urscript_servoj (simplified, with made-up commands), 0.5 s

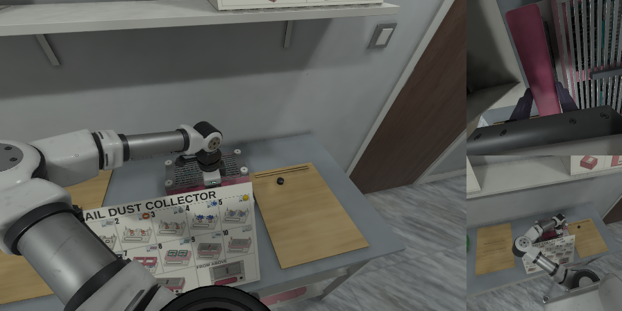R joints -51 107 105 117 80 70 27, 672 -38 111, -1 0 -100, 100 1 -1, 45. Torso joints 677. Base. Camera 250 -17 672, 70 -15 -69, -21 -98 0
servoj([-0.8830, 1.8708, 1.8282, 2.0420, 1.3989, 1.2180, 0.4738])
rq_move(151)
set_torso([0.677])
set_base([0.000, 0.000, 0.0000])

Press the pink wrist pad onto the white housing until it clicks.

servoj([-0.8631, 1.8317, 1.8846, 2.0331, 1.4569, 1.1839, 0.4567])
rq_move(171)
set_base([0.000, 0.000, -0.0002])
